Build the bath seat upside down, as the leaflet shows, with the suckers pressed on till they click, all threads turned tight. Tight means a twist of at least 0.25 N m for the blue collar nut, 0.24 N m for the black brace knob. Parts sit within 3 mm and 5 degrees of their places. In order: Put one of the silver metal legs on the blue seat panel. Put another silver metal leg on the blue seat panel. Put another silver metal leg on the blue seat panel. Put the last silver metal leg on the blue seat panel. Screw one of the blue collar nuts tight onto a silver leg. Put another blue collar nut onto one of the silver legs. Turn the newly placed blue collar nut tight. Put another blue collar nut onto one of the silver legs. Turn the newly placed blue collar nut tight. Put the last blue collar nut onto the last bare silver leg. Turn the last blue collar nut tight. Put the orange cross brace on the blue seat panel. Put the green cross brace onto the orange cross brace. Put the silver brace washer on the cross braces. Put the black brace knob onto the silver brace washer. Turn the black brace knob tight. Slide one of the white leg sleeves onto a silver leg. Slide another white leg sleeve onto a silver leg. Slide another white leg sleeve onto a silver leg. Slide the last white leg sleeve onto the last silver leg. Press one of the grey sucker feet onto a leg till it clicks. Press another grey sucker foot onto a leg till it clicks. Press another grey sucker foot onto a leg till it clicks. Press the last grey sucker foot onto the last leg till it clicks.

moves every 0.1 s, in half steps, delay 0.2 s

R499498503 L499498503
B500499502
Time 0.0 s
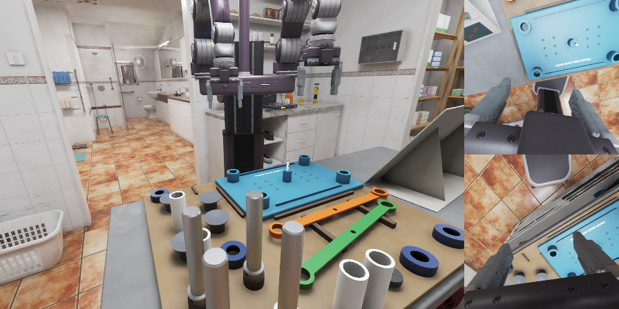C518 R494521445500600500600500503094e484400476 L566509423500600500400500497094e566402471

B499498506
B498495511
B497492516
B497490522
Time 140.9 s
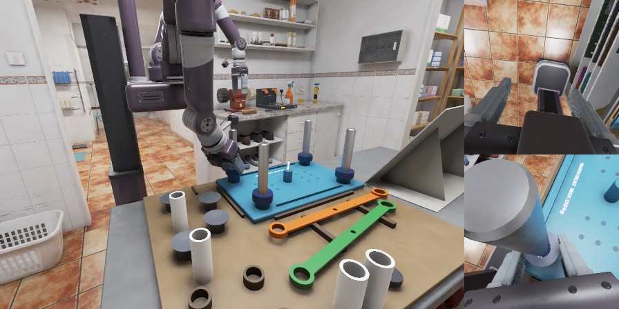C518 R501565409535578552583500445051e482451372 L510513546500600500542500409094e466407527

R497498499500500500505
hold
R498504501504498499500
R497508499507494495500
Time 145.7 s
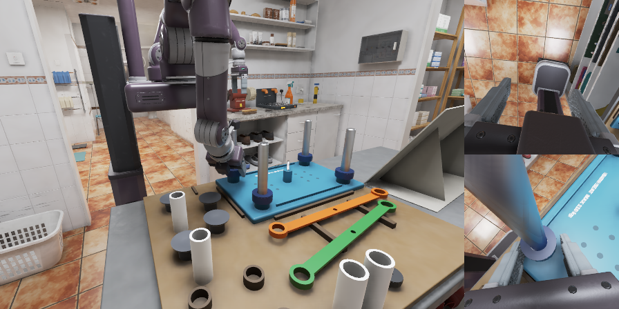C518 R501567408521572566595500470057e489456366 L510513546500600500542500409094e466407527

R503500525
R490498512
R483498495
R482498479
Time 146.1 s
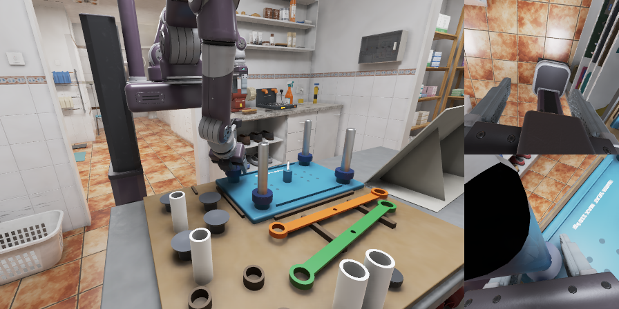C518 R502567414521572566595500470056e493456370 L510513546500600500542500409094e465407527

R481498471
R484498467
R497498475
R512498487
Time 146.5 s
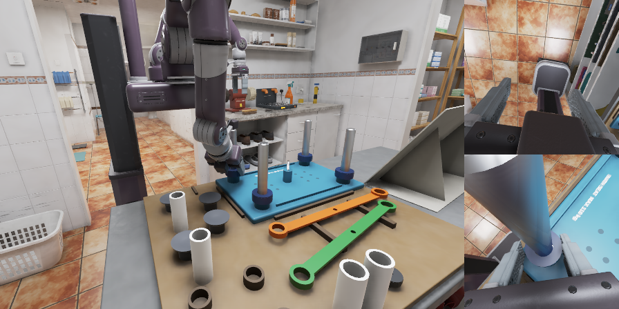C518 R499567409521572566595500469057e488456367 L511513546500600500542500409094e466407527

R517500507
R513500525
R516500533
R517500534
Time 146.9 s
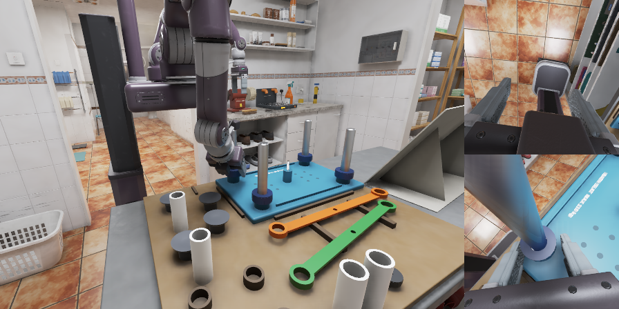C518 R500567408520572566595500470057e490456366 L510513546500600500542500409094e466407527

R504500524
R490498512
R483498495
R482498481
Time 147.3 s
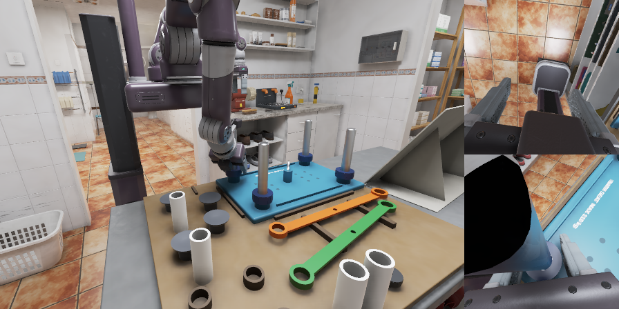C518 R502567414521572566595500470056e493456370 L510513546500600500542500409094e465407527

R481498471
R482498468
R487498477
hold
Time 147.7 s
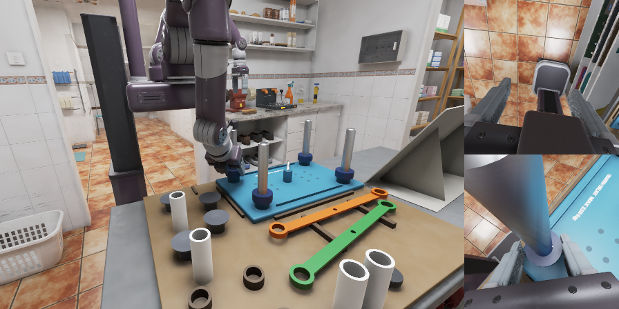C518 R499567409521572566595500469057e489456367 L511513546500600500542500409094e466407527

hold
hold
R506498498
R516498498
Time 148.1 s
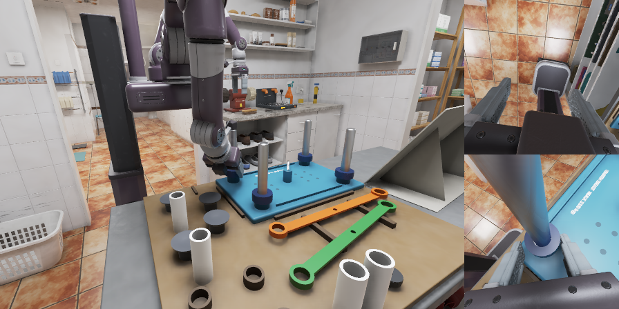C518 R498567407521572566595500469056e487456365 L511513546500600500542500409094e466407527

R517498511
R514498527
R515500535
R512500534
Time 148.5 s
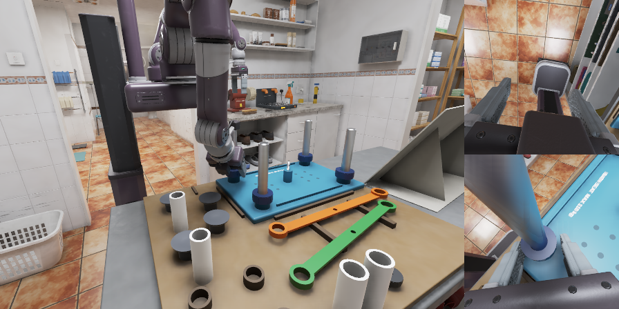C518 R501567408521572566595500470057e490456366 L510513546500600500542500409094e465407527

R500498523
R485498512
R482498492
R483498476
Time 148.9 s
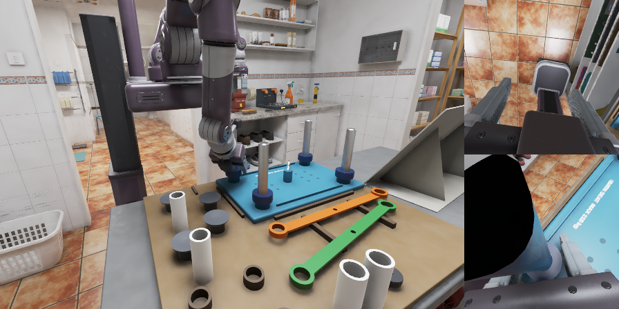C518 R502567414521572566595500470056e493456370 L510513546500600500542500409094e465407527

R482498468
R485498469
R499498479
R512498491
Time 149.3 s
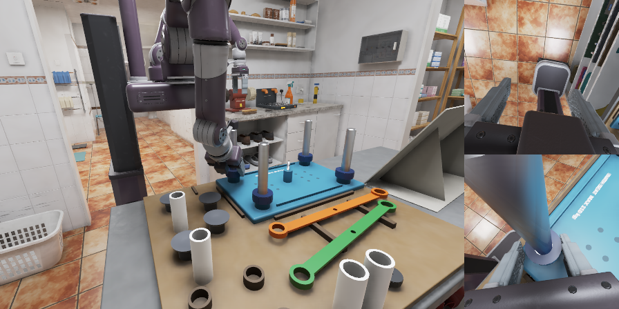C518 R499568408521572566595500469057e489456367 L511513546500600500542500409094e466407527

R516500509
R514500527
R514500533
R512498534
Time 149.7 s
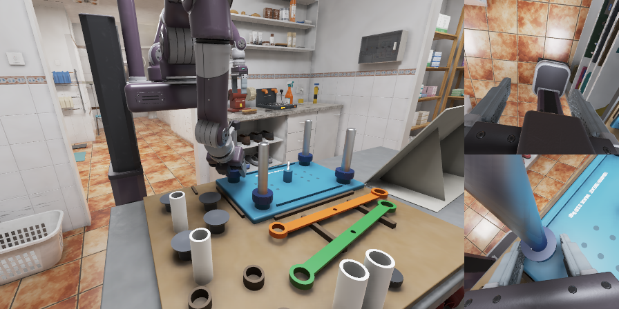C518 R501568408521572566595500470057e490456366 L510513546500600500542500409094e466407527

R500498523
R487498511
R482498492
R481498477
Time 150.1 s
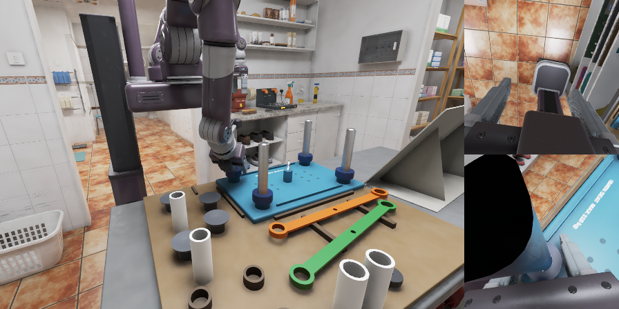C518 R502568414521572566595500470056e493456370 L510513546500600500542500409094e465407527

R480498469
R484498467
R498498477
R514498491
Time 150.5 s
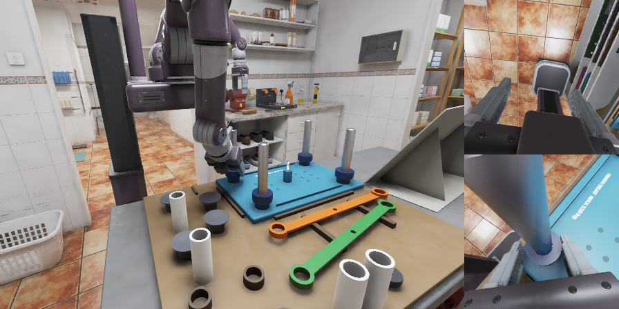C518 R499568408521572566595500469057e488456366 L511513546500600500542500409094e466407527

R519498510
R515500529
R515500535
R512498532
